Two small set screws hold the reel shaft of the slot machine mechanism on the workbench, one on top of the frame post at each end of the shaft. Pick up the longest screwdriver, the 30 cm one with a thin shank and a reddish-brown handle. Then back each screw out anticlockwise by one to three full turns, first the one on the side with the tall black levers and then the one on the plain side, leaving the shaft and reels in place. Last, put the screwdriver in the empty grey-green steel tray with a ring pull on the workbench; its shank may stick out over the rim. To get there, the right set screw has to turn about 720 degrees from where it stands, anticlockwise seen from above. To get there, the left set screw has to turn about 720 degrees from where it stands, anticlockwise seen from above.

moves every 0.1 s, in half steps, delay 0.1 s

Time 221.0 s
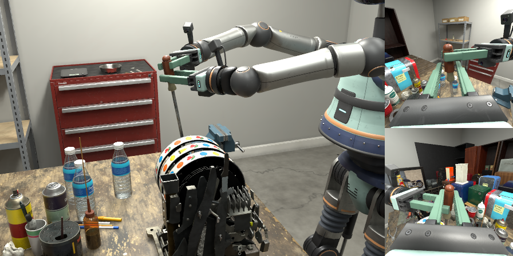C521 R479554503464499407408514536022e555550605 L480559504423505563563492577035e596548474

hold
hold
R503510497503498500513
R501508499
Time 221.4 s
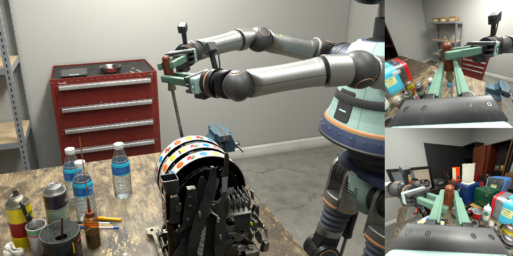C521 R480554502471499404405514529022e555553601 L480560504429505570569491571022e593553476

R500500500500502500500 L497502497501496501500
R499494501501516501500 L499502499499484501500e529476467
R497494500504528501500 L501504499496470502500
R499496499506532500500 L504504498493466502500
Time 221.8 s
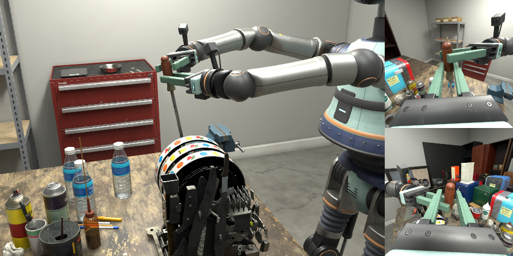C521 R479555502466500406407513533035e555551604 L480560504425505566565491575022e595551473

R500500500504530498500 L503506497494468500500
R499502501504526498500 L500506497496472499500
R497502500506524500500 L499506499497476497500
R497500500504522501500 L499506501499478499500
